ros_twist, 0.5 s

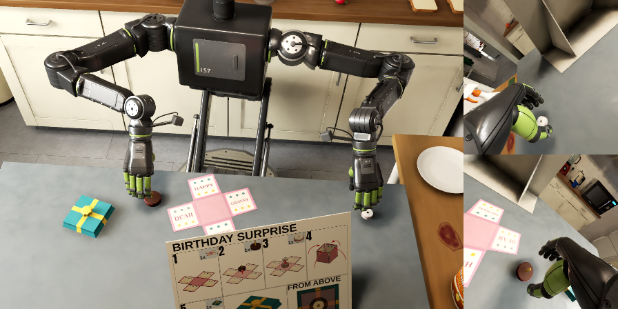R 502 -128 922, -1 0 -100, 99 13 -1, 66, tips 15 6 125, 21 87 126, 4 87 125, -12 88 122, -27 90 109. L 448 448 923, -4 1 -100, -96 -26 3, 49, tips 15 -15 124, 21 -78 126, 4 -79 125, -12 -78 122, -27 -81 110. Base. Camera 1290 237 2030, -64 -10 -76, -17 99 1

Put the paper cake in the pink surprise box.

right_twist: {linear: {x: 0.000, y: 0.000, z: 0.000}, angular: {x: 0.00, y: 0.00, z: 0.00}}
right_gripper: {position: 0.066}
right_thumb: {thumb_x: 0.000, thumb_y: 0.000, thumb_z: 0.000}
right_index: {index_x: 0.000, index_y: 0.000, index_z: 0.000}
right_middle: {middle_x: 0.000, middle_y: 0.000, middle_z: 0.000}
right_ring: {ring_x: 0.000, ring_y: 0.000, ring_z: 0.000}
right_little: {little_x: 0.000, little_y: 0.000, little_z: 0.000}
left_twist: {linear: {x: -0.007, y: 0.065, z: 0.001}, angular: {x: 0.00, y: -0.06, z: 0.03}}
left_gripper: {position: 0.048}
left_thumb: {thumb_x: 0.000, thumb_y: 0.000, thumb_z: 0.000}
left_index: {index_x: 0.000, index_y: 0.000, index_z: 0.000}
left_middle: {middle_x: 0.000, middle_y: 0.000, middle_z: 0.000}
left_ring: {ring_x: 0.000, ring_y: 0.000, ring_z: 0.000}
left_little: {little_x: 0.000, little_y: 0.000, little_z: 0.000}
cmd_vel: {linear: {x: 0.000, y: 0.000}, angular: {z: 0.000}}
